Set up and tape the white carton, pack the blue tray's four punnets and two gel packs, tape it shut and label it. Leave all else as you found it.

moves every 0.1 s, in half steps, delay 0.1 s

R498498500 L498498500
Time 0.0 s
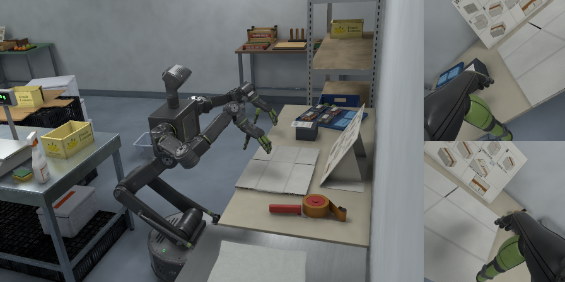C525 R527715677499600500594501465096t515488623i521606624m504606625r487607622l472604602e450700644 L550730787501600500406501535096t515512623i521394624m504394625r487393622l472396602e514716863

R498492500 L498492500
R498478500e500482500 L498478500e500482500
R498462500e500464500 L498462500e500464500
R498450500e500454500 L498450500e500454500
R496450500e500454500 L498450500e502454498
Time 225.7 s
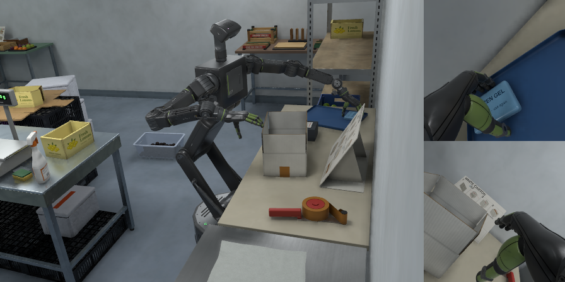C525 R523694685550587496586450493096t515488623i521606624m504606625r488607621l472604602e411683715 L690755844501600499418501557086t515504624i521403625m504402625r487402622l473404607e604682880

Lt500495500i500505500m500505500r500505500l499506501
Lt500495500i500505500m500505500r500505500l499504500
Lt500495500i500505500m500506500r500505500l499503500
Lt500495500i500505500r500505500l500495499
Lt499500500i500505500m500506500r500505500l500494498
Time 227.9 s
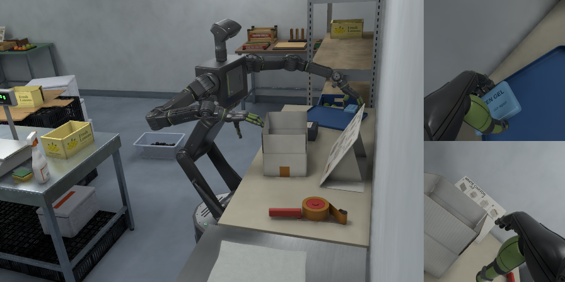C525 R523694685550587496586450493096t515488623i521606624m504606625r488607621l472604602e411683715 L690741843501600500418501557065t515495624i521415625m504415625r487415622l472410609e603673886

L439416426500516500500
L422416410500522502500
L408418394500526502500e501466504
L397416383500528500500
L390418376500530500500
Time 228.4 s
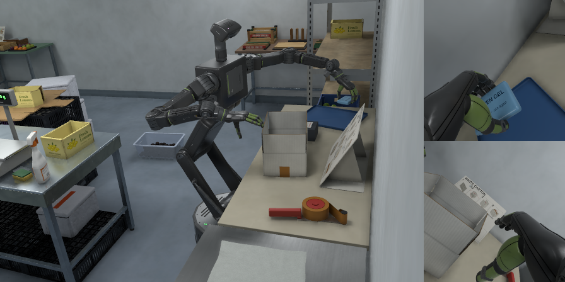C525 R523694685550587496586450493096t515488623i521606624m504606625r488607621l472604602e411683715 L672719822500600500429500571065t515495624i521415625m504415625r487415622l472410609e601664892

L389422372500532502500
L391428374500530502500e523472442
L396430378500528502500e522466434
L403432387500528500500e521468426
L408434394500526500500e518470420
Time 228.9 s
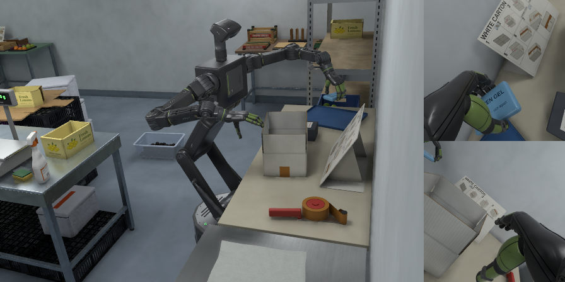C525 R523694684550587496586450493096t515488623i521606624m504606625r488607621l472604602e411683715 L643699788500600500451500587065t515495624i521415625m504415625r487415622l472410609e606656880

L410438398500524502500e512468417
L408450396500526502500e507470410
L408468396498526500500e502476403
L406484394498526500500e498488403
L406494392498526500500e491492394
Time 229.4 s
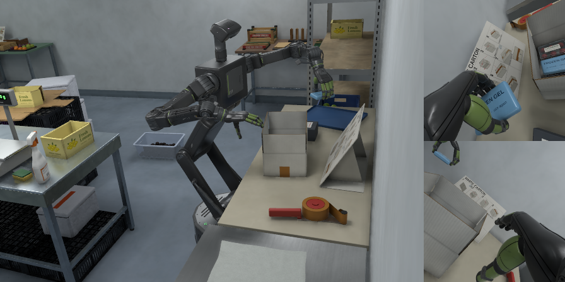C525 R523694684550587496586450493096t515488623i521606624m504606625r488607621l472604602e411683715 L619686758500600501474500596065t515495624i521415625m504415625r487415622l472410609e609648857

L406498392498526500500e483494393
L406504394500526500500e473500388
L404504392500526500500e462504383
L402508391498526500500t499481499i500510500m500506500e452508383
L402510391498526500500e439512386
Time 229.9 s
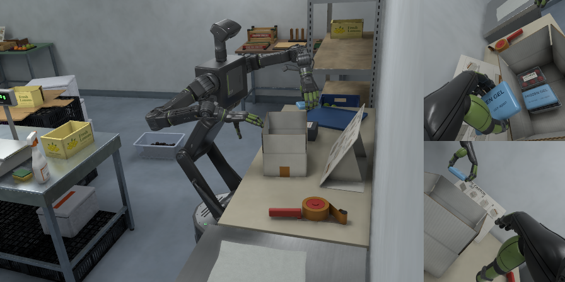C525 R523694684550587496586450493096t515488623i521606624m504606625r488607621l472604602e411683715 L593686727500600501498499600065t515495624i521415625m504415625r487415622l472410609e603647826

L402512391498526500500e424518382
L410516398498526500500e413522389
L443512439498516500500
L480502481
L505496505
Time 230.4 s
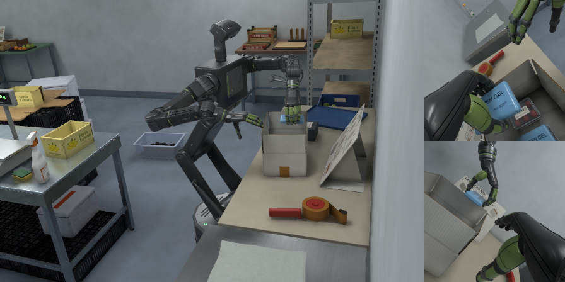C525 R522695684550587496586450493096t515488623i521606624m504606625r488607621l472604602e411683715 L569691700500600502521498598065t515495624i521415625m504415625r487415622l472410609e585651798

hold
L503500504498500500500
L498522498
L499554496
L498608500
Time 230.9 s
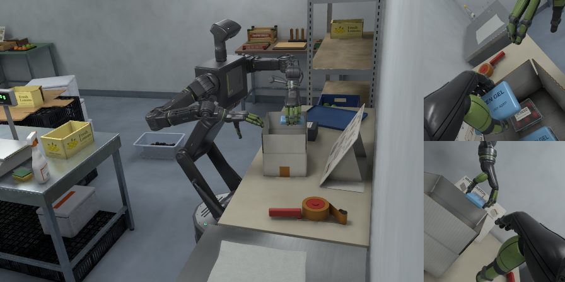C525 R523694684550587496586450493096t515488623i521606624m504606625r488607621l472604602e411683715 L570693700500600500521500598065t515495624i521415625m504415625r487415622l472410609e585653798

L500650504e502580498
L499648506e496578500
L501618504e489562495
L498586504
L498556504
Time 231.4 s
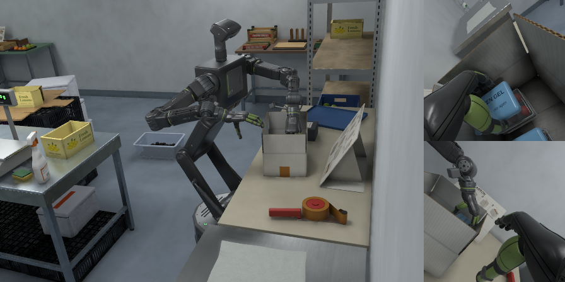C525 R523695684550587496586450493096t515488623i521606624m504606625r488607621l472604602e411683715 L570727700500600500521500598065t515495624i521415625m504415625r487415622l472410609e585671798

L498534504
L500520504
L500508502
hold
hold
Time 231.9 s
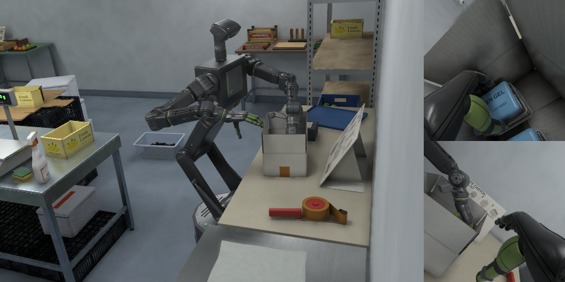C525 R522694684550587496586450493096t515488623i521606624m504606625r488607621l472604602e411683715 L570736700500600500521500598065t515495624i521415625m504415625r487415622l472410609e583677798

hold
Lt500490500i500505500m500503500r500501500
Lt500499500i500499500m500499500r500499500
Lt500502500i500498500m500498500r500498500l500498499
Lt500504500i500496500m500495500r500495500l500496498
Lt500510500i500488500m500488500r500488500l500492497
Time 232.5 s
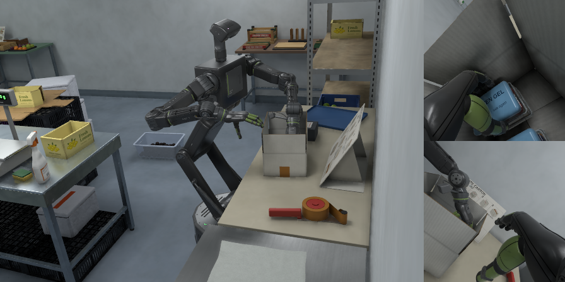C525 R523694684550587496586450493096t515488623i521606624m504606625r488607621l472604602e411683715 L570737699501600500521500598069t515497624i521413625m504414625r487413622l473410609e583677797

Lt500519497i500483499m500474497r500481499l499481490
L500496502t500523492i500472490m500463488r500470490l498473483
Lt502527486i500472485m500458476r500467482l497475481
Lt500522484m501466475l498484486
Lt498513489i500486490m501477479
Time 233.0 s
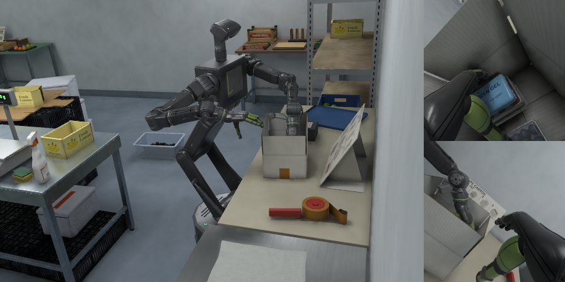C525 R523694684550587496586450493096t515488623i521606624m504606625r488607621l472604602e411683715 L570738700500600500520500598096t516528615i521380615m504372612r487376610l471382591e583677798

Lt499505494m501487485l499495494
Lm500494491
L500490504m500498497
L498480502i500500499m499500500
Re502510500 L498480502m499502503
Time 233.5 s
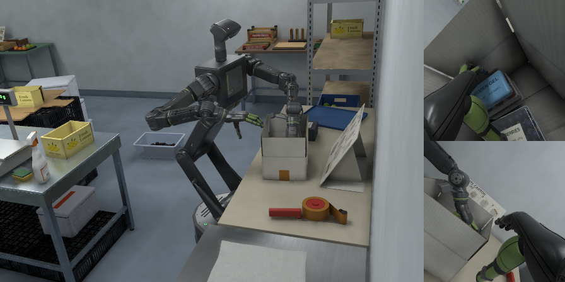C525 R523694684550587496586450493096t515488623i521606624m504606625r488607621l472604602e411683715 L570736700500600500520500598096t515536606i521370608m505358595r487369604l469375583e584677798

Re508526501 L498488502m499503505
Re512536501 Lm500504505
Re516538502 Lm500508508
Re518540502 L501498504m500508507
Re520540502
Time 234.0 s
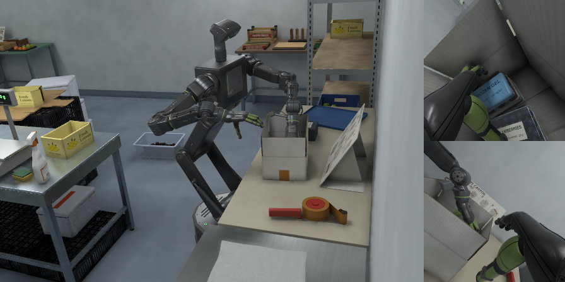C525 R522694684550587496586450493096t515488623i521606624m504606625r488607621l472604602e413689715 L570734699500600500521500598096t515536606i521371607m504365604r487369604l469375583e584676797

Re522542503 Lm500503503
R503500504498496498500e522538503 L500482504
R515506508497490494500e520524498 L500444504
R527510509495484491500e517512492 L500404502
R533512510493480491500 L500376502
